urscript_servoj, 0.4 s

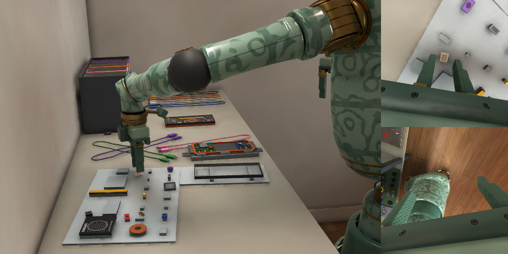R joints 102 61 -109 128 -126 91 -139, 379 -255 890, -1 0 -100, 0 -100 0, 110. L joints 70 63 -79 76 106 -86 -71, 500 473 797, 0 0 -100, -95 33 0, 31. Torso joints 294. Base. Camera -504 1121 1285, 73 -61 -31, -65 -76 -3
servoj([1.7808, 1.0686, -1.9089, 2.2417, -2.1964, 1.5895, -2.4267]) # right
rq_move(0) # right
servoj([1.2247, 1.0958, -1.3769, 1.3185, 1.8506, -1.5008, -1.2428]) # left
rq_move(184) # left
set_torso([0.294])
set_base([0.000, 0.000, 0.0000])

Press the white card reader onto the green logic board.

servoj([1.1945, 1.0729, -1.3777, 1.2861, 1.8195, -1.4566, -1.2671]) # left
rq_move(197) # left
